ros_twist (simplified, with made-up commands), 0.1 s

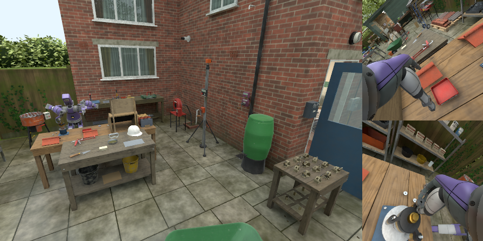R 498 -155 978, -1 0 -100, -36 -93 0, 21, tips 14 28 125, 24 64 126, 6 63 126, -10 40 66. L 498 253 1098, 0 0 -100, -100 0 0, 72, tips 15 12 123, 15 -106 124, 6 -44 74, -10 -40 66. Base. Camera 4046 598 2097, -86 39 -34, 41 91 1

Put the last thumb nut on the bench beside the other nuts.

right_twist: {linear: {x: -0.001, y: 0.004, z: -0.002}, angular: {x: 0.06, y: 0.05, z: 1.66}}
right_gripper: {position: 0.005}
right_thumb: {thumb_x: 0.015, thumb_y: 0.087, thumb_z: -0.019}
right_index: {index_x: -0.009, index_y: -0.042, index_z: -0.009}
right_middle: {middle_x: 0.000, middle_y: -0.040, middle_z: -0.007}
right_ring: {ring_x: 0.000, ring_y: 0.000, ring_z: -0.021}
left_twist: {linear: {x: 0.000, y: 0.000, z: 0.000}, angular: {x: 0.00, y: 0.00, z: 0.00}}
left_gripper: {position: 0.072}
left_thumb: {thumb_x: 0.000, thumb_y: 0.000, thumb_z: 0.000}
left_index: {index_x: 0.000, index_y: 0.000, index_z: 0.000}
left_middle: {middle_x: 0.000, middle_y: 0.000, middle_z: 0.000}
left_ring: {ring_x: 0.000, ring_y: 0.000, ring_z: 0.000}
cmd_vel: {linear: {x: 0.000, y: 0.000}, angular: {z: 0.00}}
